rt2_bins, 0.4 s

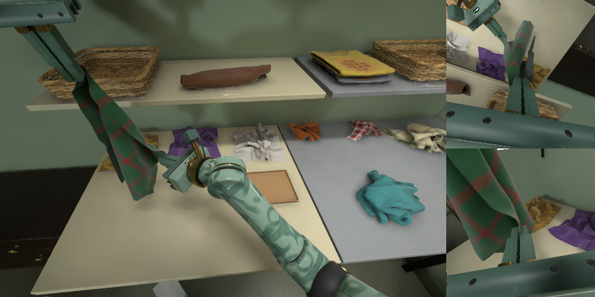R 422 195 1050, 42 85 -33, 90 -44 2, 2. L 387 272 1297, 21 5 -98, -33 94 -3, 2. Base. Head 6 46. Camera 135 8 1409, 69 7 -72, 10 -99 0

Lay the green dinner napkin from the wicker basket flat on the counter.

0 132 107 138 98 136 137 247 132 131 120 137 130 85 248 128 128 128 128 128
